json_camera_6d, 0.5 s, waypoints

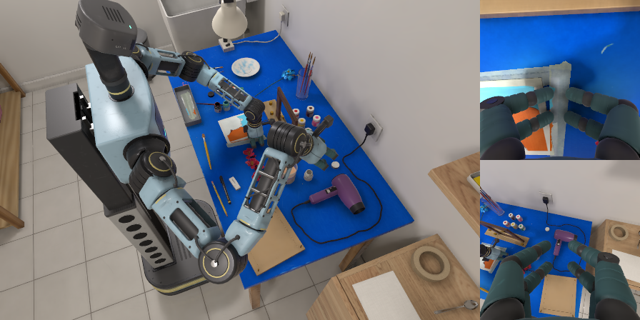R 226 -23 903, 56 11 82, 57 67 -47, 24, tips 19 -20 131, 19 20 131, -19 20 131, -19 -20 131. L 66 -86 1496, 4 51 86, 26 82 -51, 13, tips 19 14 109, 19 -15 109, -19 -16 109, -19 13 109. Base. Camera 1185, -5 -56 -83
{"right": {"position": [0.226, -0.023, 0.903], "rotation": [0.603, -0.735, -0.311, 0.573, 0.670, -0.473], "gripper": 0.024, "thumb": [0.019, -0.020, 0.131], "index": [0.019, 0.020, 0.131], "middle": [-0.019, 0.020, 0.131], "ring": [-0.019, -0.020, 0.131]}, "left": {"position": [0.066, -0.086, 1.496], "rotation": [0.964, -0.244, 0.104, 0.262, 0.822, -0.506], "gripper": 0.013, "thumb": [0.019, 0.014, 0.109], "index": [0.019, -0.015, 0.109], "middle": [-0.019, -0.016, 0.109], "ring": [-0.019, 0.013, 0.109]}, "base": [0.000, 0.000, 0.000]}

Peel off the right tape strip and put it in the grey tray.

{"right": {"position": [0.226, -0.024, 0.903], "rotation": [0.603, -0.735, -0.311, 0.573, 0.669, -0.473], "gripper": 0.024, "thumb": [0.019, -0.020, 0.131], "index": [0.019, 0.020, 0.131], "middle": [-0.019, 0.019, 0.131], "ring": [-0.019, -0.019, 0.131]}, "left": {"position": [0.065, -0.088, 1.501], "rotation": [0.966, -0.238, 0.103, 0.257, 0.824, -0.506], "gripper": 0.000, "thumb": [0.019, 0.011, 0.108], "index": [0.019, -0.012, 0.108], "middle": [-0.019, -0.015, 0.108], "ring": [-0.019, 0.010, 0.107]}, "base": [0.000, 0.000, 0.001]}
